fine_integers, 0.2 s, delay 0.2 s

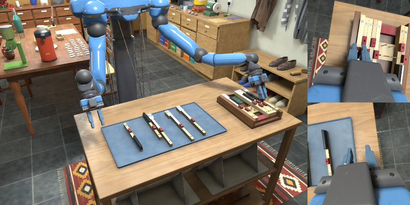R 653 -394 128, 61 1 -79, 2 -100 0, 34. L 764 511 86, 62 -2 -79, -2 -100 0, 13. Base. Camera 1559 -524 775, -78 35 -52, 43 90 -2
65296,-39440,12793,-29644,-275,-10116,3444,76442,51055,8563,29614,-364,10219,1267,0,0,0

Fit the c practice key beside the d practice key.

65287,-39464,12792,-29640,-273,-10117,3444,76430,51048,7765,29617,-367,10209,11,1,4,2
